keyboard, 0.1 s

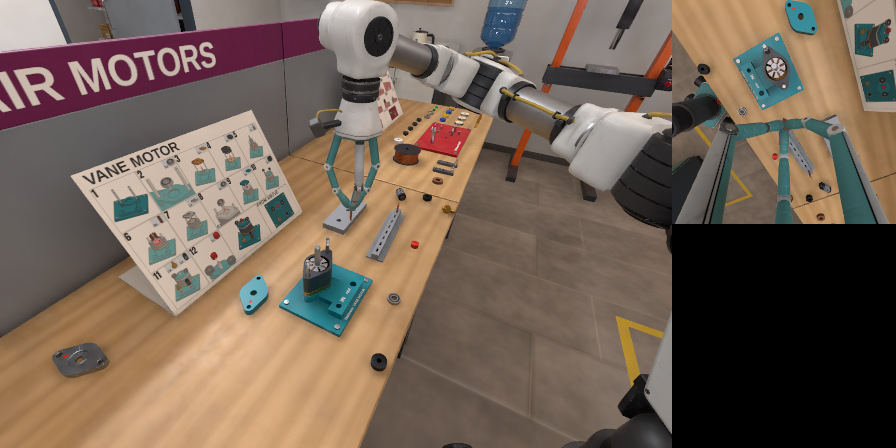R 44 344 517, 1 100 0, -9 0 100, 1, tips 0 -6 199, 7 4 199, -6 3 199. Base. Camera 1377, 2 61 79, 100 -4 0

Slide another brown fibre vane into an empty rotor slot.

> a13 f2 s18 q2 x1
